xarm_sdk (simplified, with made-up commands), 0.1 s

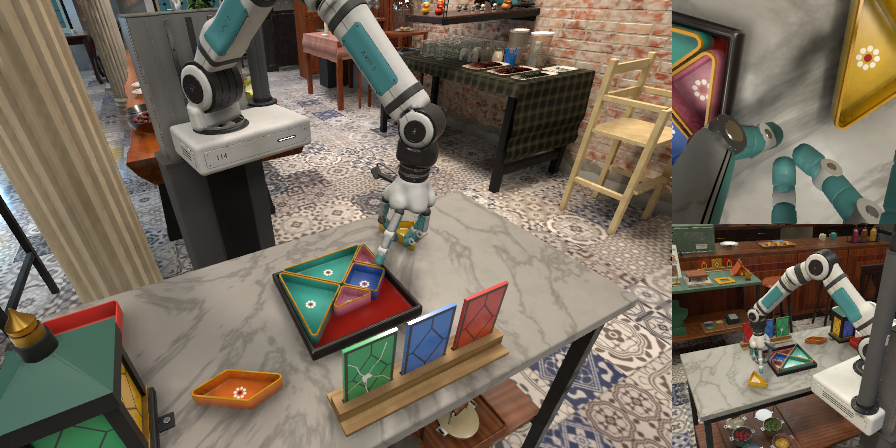R 560 178 67, -7 -5 -100, 78 63 -8, 14, tips 0 -15 147, 112 -37 130, 9 12 147, -9 12 146, -113 -37 129. Camera 1005 -320 540, -68 49 -55, 60 80 -4
arm.set_servo_cartesian([560.3, 178.1, 67.4, -175.2, -0.1, 128.9])
arm.set_gripper_position(76)
arm.move_thumb(0.0, -15.0, 146.8)
arm.move_index(112.2, -36.6, 129.5)
arm.move_middle(8.6, 12.2, 146.8)
arm.move_ring(-8.8, 12.3, 146.4)
arm.move_little(-112.5, -36.7, 129.1)

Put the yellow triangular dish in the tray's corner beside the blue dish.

arm.set_servo_cartesian([538.9, 227.7, 67.3, -174.7, 0.1, 131.4])
arm.set_gripper_position(79)
arm.move_index(112.3, -36.4, 129.4)
arm.move_middle(9.3, 12.0, 147.1)
arm.move_ring(-8.8, 12.5, 146.4)
arm.move_little(-112.4, -37.1, 129.1)
